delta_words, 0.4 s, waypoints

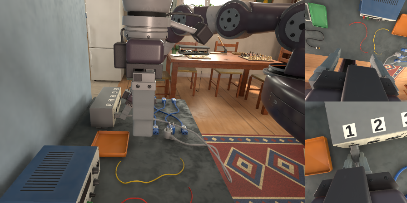R -115 400 819, -46 89 1, -2 -2 100, 23. L -9 145 309, 0 100 0, -1 0 100, 94. Camera 444, 2 37 93, 100 -4 0

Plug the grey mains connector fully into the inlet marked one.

R left 8 up 2 tipleft 1 close 22 L right 0 tipaway 0
